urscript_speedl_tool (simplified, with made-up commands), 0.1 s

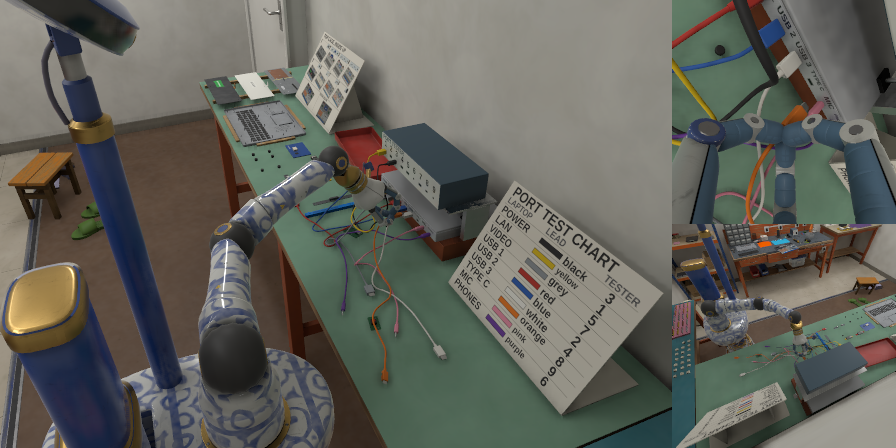R 126 826 1213, 60 78 19, 64 -32 -70, 0, tips 0 -8 134, 5 3 132, -7 6 134. Base. Camera 1722, -2 57 82, 100 3 0

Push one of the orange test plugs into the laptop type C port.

speedl(in_tool([0.027, 0.005, 0.119, -0.07, -0.06, 0.11]), a=5)
rq_move(242)
set_thumb([0.000, 0.000, 0.000])
set_index([0.000, 0.000, 0.000])
set_middle([0.000, 0.000, 0.000])
set_base([0.000, 0.000, 0.00])
